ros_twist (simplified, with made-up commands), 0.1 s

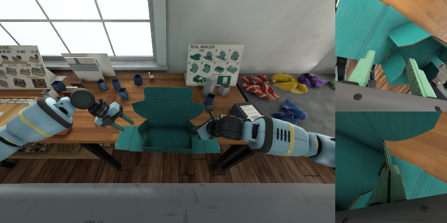R 471 -144 860, 49 36 -79, 59 -81 -1, 2. L 459 197 904, -1 -52 -85, 31 -81 50, 52. Base. Head 0 50. Camera 164 0 1360, 64 0 -77, 0 -100 0

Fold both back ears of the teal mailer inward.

right_twist: {linear: {x: 0.000, y: 0.000, z: 0.000}, angular: {x: 0.00, y: 0.00, z: 0.00}}
right_gripper: {position: 0.000}
left_twist: {linear: {x: 0.038, y: 0.025, z: -0.015}, angular: {x: -0.43, y: 1.04, z: 0.80}}
left_gripper: {position: 0.052}
cmd_vel: {linear: {x: 0.000, y: 0.000}, angular: {z: 0.00}}
head: {pan: 0.00, tilt: 0.00}
